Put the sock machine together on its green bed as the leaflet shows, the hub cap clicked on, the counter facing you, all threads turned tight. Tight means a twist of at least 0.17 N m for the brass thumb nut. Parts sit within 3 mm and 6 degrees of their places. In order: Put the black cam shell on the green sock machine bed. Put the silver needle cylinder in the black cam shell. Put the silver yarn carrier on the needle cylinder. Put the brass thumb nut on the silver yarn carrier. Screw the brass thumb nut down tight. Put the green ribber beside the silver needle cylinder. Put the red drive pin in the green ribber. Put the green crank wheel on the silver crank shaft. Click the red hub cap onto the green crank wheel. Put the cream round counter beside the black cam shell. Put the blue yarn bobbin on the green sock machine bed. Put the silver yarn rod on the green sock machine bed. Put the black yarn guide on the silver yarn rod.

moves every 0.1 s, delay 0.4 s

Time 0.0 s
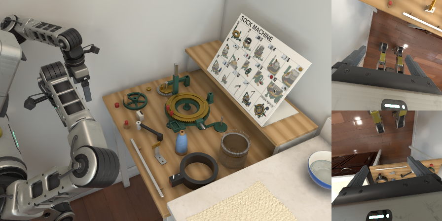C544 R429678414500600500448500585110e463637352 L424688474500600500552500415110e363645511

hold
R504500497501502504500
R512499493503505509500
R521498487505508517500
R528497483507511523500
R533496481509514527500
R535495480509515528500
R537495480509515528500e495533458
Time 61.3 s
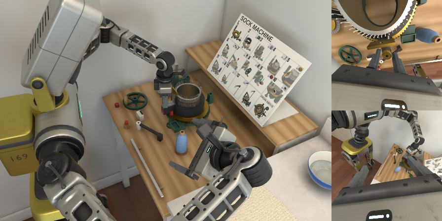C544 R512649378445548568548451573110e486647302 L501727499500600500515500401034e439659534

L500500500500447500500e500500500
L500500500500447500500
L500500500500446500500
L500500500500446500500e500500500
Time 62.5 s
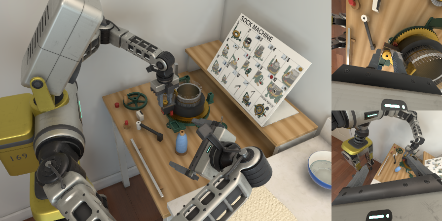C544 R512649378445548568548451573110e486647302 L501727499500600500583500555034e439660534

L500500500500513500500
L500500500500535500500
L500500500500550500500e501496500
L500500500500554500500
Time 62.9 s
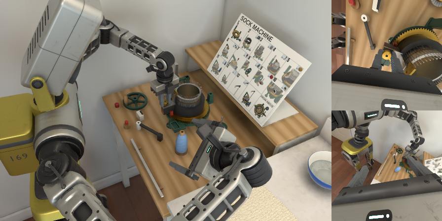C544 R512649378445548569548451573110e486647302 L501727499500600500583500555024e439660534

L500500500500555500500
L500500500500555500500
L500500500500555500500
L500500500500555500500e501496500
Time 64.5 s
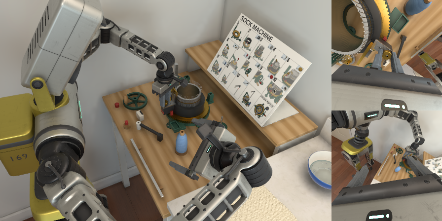C544 R512649378445548569548451573110e486647302 L501727499500600500429500430024e439659534

L500500500500555500500
L500500500500555500500
L500500500500555501500e501498500
L500500500500555500500
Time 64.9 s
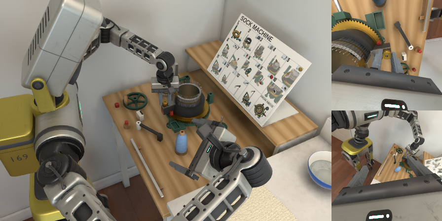C544 R512649378445548568548451573110e486647302 L501727499500600500400500505024e439658534

L500500500500555500500
L500500500500555500500e501497500
L500500500500542500500
L500499500500520500500
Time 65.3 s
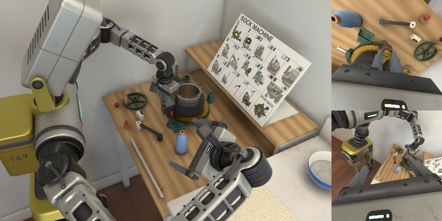C544 R512649378445548568548451573110e486647302 L501727499500600500437500577024e440658534

hold
hold
hold
hold
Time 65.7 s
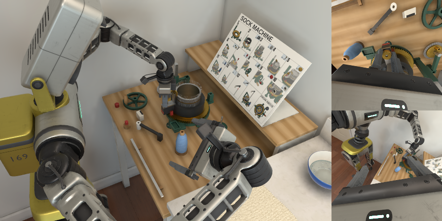C544 R512649378445548568548451573110e486647302 L501727499501600500507500600024e440657534

hold
L500498500
hold
hold
L500498500500500500510
L500498500500500500509
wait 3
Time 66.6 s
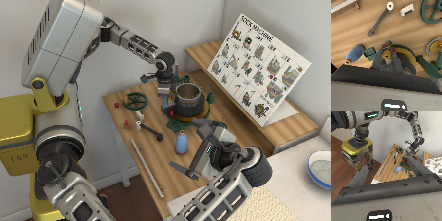C544 R512649378445548568548451573110e486647302 L501727499501600500512500599026e440657534

hold
L500500500500488500500
L500500500500466500500
L500500500500450500500
L500500500500446500500
L500500500500445500500e501498500
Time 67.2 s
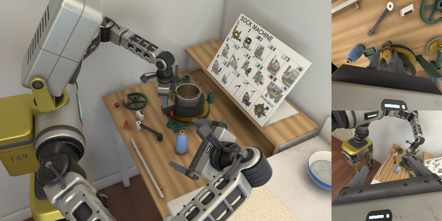C544 R512649378445548568548451573110e486647302 L501726499501600500512500599033e439657534

L500500500500445500500
L500500500500445500500
L500501500500445500500
L500500500500446500500e501498500
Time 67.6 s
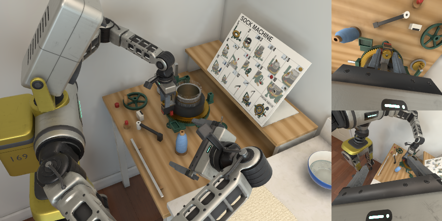C544 R512649378445548569548451573110e486647302 L501726499500600500449500586033e439658534

L500500500500446500500
L500500500500445500500
L500500500500445501500
L500500500500445501500
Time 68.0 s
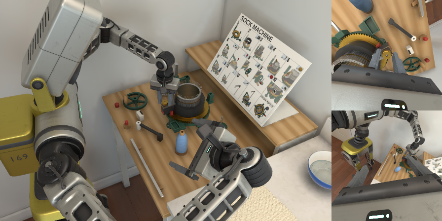C544 R512649378445548569548451573110e486647302 L501726499500600500402500520033e439658534

L500500500500445500500e500500500
L500500500500446500500
L500500500500446500500
L500500500500445500500e500500500
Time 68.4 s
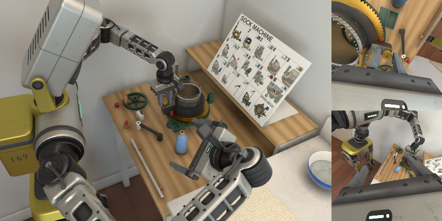C544 R512649378445548568548451573110e486647302 L501726499500600500419500441033e440658534

L500500500500445500500
L500500500500445500500
L499500500500445500500e500500500
L500500500500446500500
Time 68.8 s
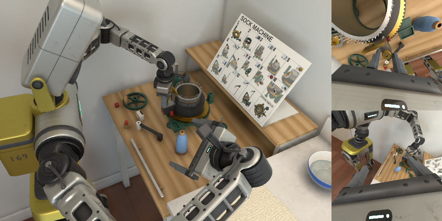C544 R512649378445548568548451573110e486647302 L501726499500600500488500401033e439659534

L500500500500446500500
L500500500500445500500e500500500
L500500500500445500500
L500500499500445500500
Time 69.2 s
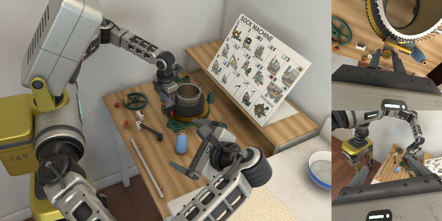C544 R512649378445548568548451573110e486647302 L501726499500600500566500425033e439659534

L500500500500445500500e500500500
L500500500500458500500
L500500500500480500500
hold
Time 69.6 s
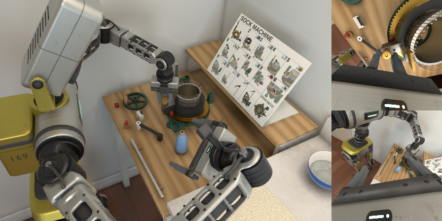C544 R512649378445548569548451573110e486647302 L501726499500600500600500498033e439659534

hold
L500500500500500500467
hold
hold
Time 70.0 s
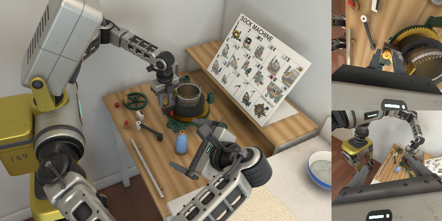C544 R512649378445548568548451573110e486647302 L501726499501600500584500554033e439660534

hold
L500500500500513500500
L500500500500535500500
L500500500500550500500e501496500
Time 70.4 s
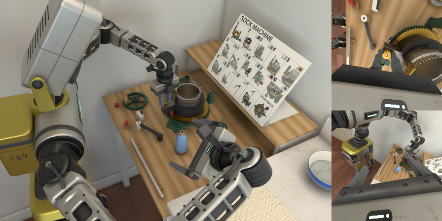C544 R512649378445548568548451573110e486647302 L501726499501600500584500554024e439660534

L500500500500554500500
L500500500500555500500
L500500500500555500500
L500500500500555500500
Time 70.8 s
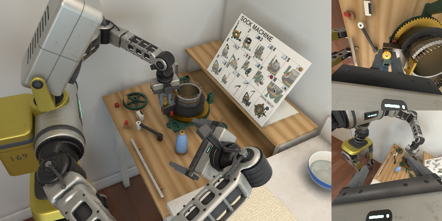C544 R512649378445548569548451573110e486647302 L501726499500600500597500523024e439660534

L500500500500555500500e500498500
L500500500500554500500
L500500500500554500500
L500500500500555500500e501497500
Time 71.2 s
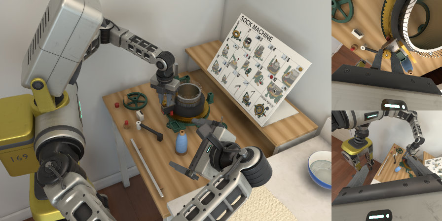C544 R512649378445548569548451573110e486647302 L501726499500600500582500443024e439659534

L500500500500555500500
L500500500500555500500
L500500500500555500500
L500500500500555500500
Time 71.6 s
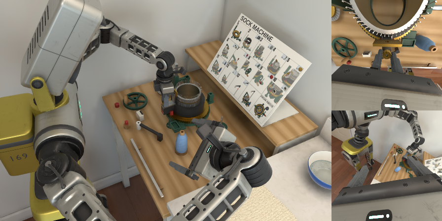C544 R512649378445548568548451573110e486647302 L501726499500600500514500401024e439659534

L500500500500555500500e501496500
L500500500500555500500
L500499500500555500500
L500499500500555500500
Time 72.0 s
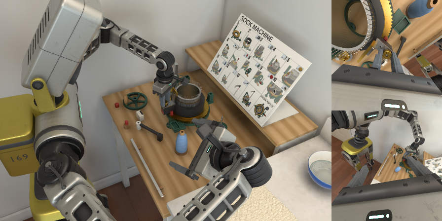C544 R512649378445548569548451573110e486647302 L501726499500600500436500423024e439659534

L500499500500555500500
L500499500500555500500e501496500
L500499500500555501500
L500499500500555500500
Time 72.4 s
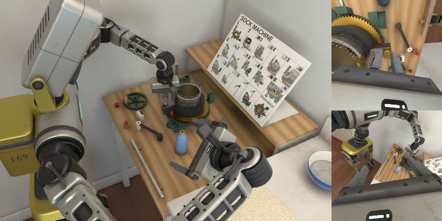C544 R512649378445548568548451573110e486647302 L501726499500600500400500496024e439658534

L500499500500554500500
L500499500500554500500
L500499500500555500500e501497500
L500499500500543500500
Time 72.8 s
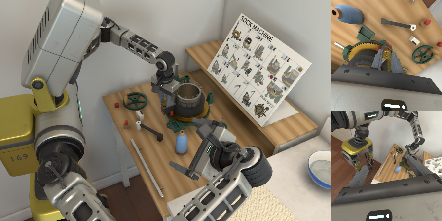C544 R512649378445548568548451573110e486647302 L501726499500600500430500571024e440657534

L500499500500521500500
hold
hold
L500499500500500500510
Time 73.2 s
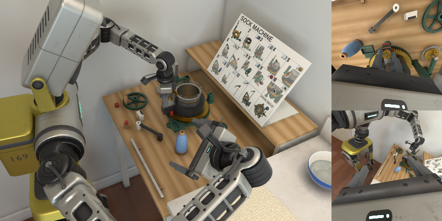C544 R512649378445548568548451573110e486647302 L501727499500600500503500600024e440658534

hold
hold
hold
hold
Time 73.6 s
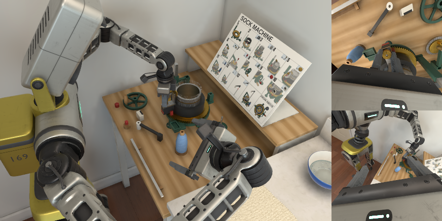C544 R512649378445548568548451573110e486647302 L501726499500600500513500599026e440657534

hold
L500500500500496500500
L500500500500478500500
L500500500500459500500
L500500500500451500500e501499500
L500501500500449500500
L500500499500449500500
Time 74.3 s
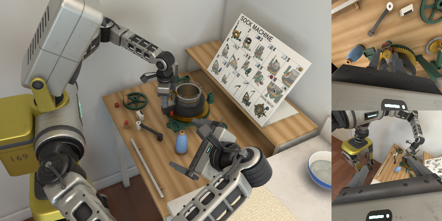C544 R512649378445548569548451573110e486647302 L501726499500600500511500599034e440657534

L500500500500449500500
L500500500500449500500e501498500
L500500500500449500500
L500500500500450500500
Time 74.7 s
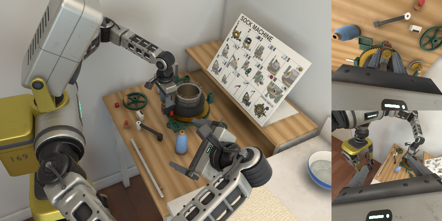C544 R512649378445548569548451573110e486647302 L501726499500600500445500584034e440658534

L500500500500449501500
L500500500500449500500
L500500500500449500500e500499500
L500500500500449500500
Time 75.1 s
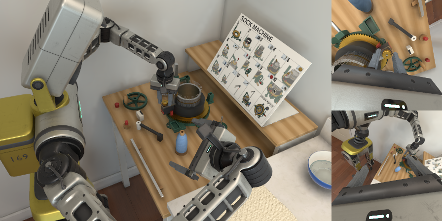C544 R512649378445548569548451573110e486647302 L501726499500600500402500522034e440658534

L500500500500449500500
L500500500500449500500e500501500
L500500500500449501500
L500500500500450501500
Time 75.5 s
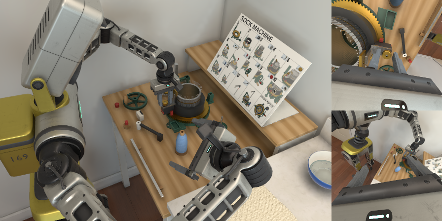C544 R512649378445548568548451573110e486647302 L501726499500600500415500447034e439658534

L499500500500450500500e500500500
L500500500500449500500
L500500500500449500500
L500500500500449500500e500500500
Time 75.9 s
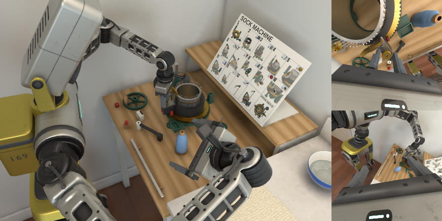C544 R512649378445548568548451573110e486647302 L501726499500600500476500403034e440659534

L500500500500449500500
L500500500500449500500
L500500500501449500500e500500500
L500500500500449500500
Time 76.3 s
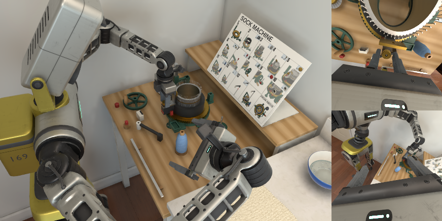C544 R512649378445548569548451573110e486647302 L501726499500600500550500414034e439659534

L500500500500449500500e501497500
L500500500500449500500
L500499499500453500500
L500500500500471500500
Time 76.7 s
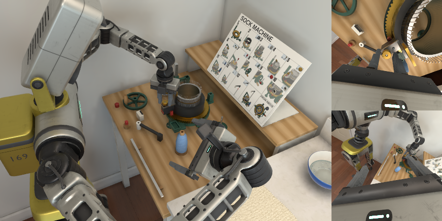C544 R512649378445548568548451573110e486647302 L501726499500600500597500474034e439659534

L500501501500490500500
L500500500
L500500500500500500467
hold
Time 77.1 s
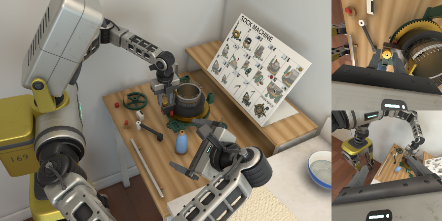C544 R512649378445548569548451573110e486647302 L501726498500600500588500547034e439659534

L500500500
hold
L500500500500504500500
L500500500500523500500
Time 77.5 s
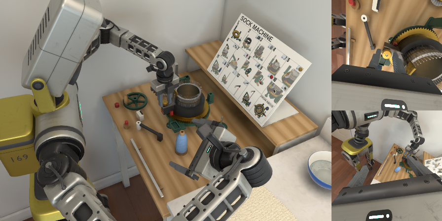C544 R512649378445548568548451573110e486647302 L501726499500600500584500555032e439659534

L500500500500544500500
L500500500500553500500e500499500
L500500500500554500500
L500500500500555500500
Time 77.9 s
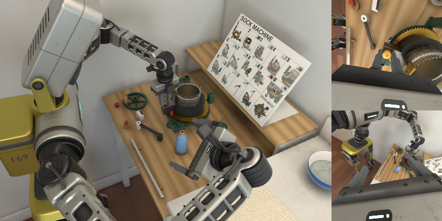C544 R512649378445548568548451573110e486647302 L501726499500600500585500553023e439659534

L500500500500555500500e501496500
L500500500500555500500
L500500500500555500500
L500500500500555500500
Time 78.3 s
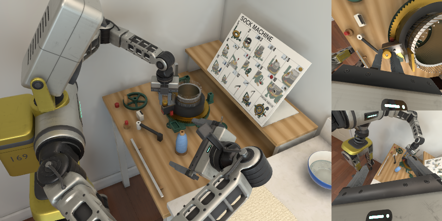C544 R512649378445548569548451573110e486647302 L501726499500600500598500482023e439659534

L501500500500555500500e500499500
L501500500500555500500
L501500500500555500500
L500500500500555500500e501497500
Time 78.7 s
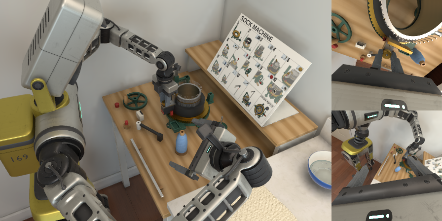C544 R512649378445548568548451573110e486647302 L501726499500600500553500415023e439659534

L500500499499555500500
L500500499499555500500
L500500499500555500500
L500499500500555500500e500499500
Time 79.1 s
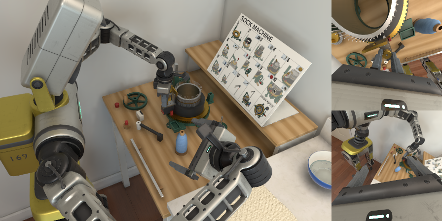C544 R512649378445548568548451573110e486647302 L501726499500600500473500404023e439659534

L500499500500555500500
L500499500500554500500
L500499499500554500500e501497500
L500499499500555500500
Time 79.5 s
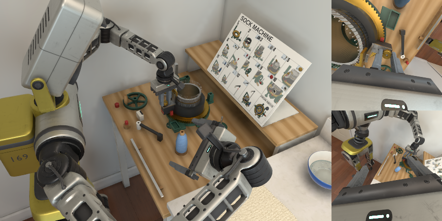C544 R512649378445548568548451573110e486647302 L501726499500600500411500455023e439659534

L500499500499555500500
L500499500499555500500
L500499500500555500500e501497500
L500499500500555500500
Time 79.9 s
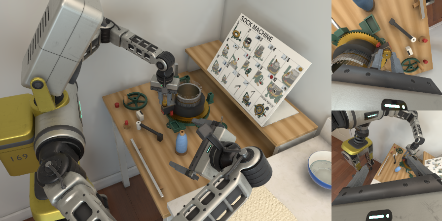C544 R512649378445548568548451573110e486647302 L501726499500600501407500536023e440658534

L500499500500551500500
L500499500500532500500
hold
hold
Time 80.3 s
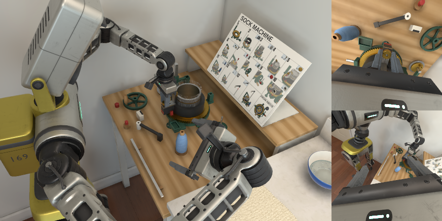C544 R512649378445548568548451573110e486647302 L501726499500600500464500593023e440658534

hold
L500499500500500500510
hold
hold
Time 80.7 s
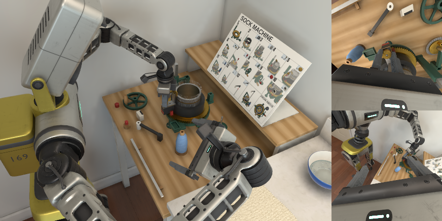C544 R512649378445548568548451573110e486647302 L501727499500600500512500599023e440658534

hold
hold
hold
L500500500500488500500
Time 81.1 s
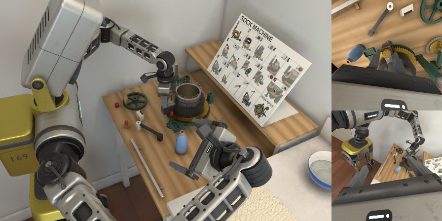C544 R512649378445548568548451573110e486647302 L501726499500600500512500599033e440658534

L500500500500466500500e501497500
L500500500500450500500
L500500500500446500500
L499501500500445500500
L500500500501445500500
L500500500501445500500e501498500
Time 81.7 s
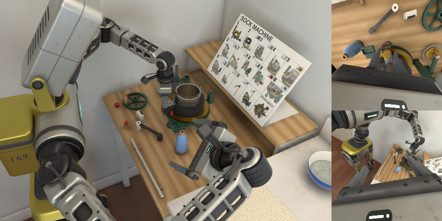C544 R512649378445548569548451573110e486647302 L501726499500600500488500599033e440657534

L500500500500445500500
L500500500500445500500
L500500500500445500500
L500500500500446500500e500500500
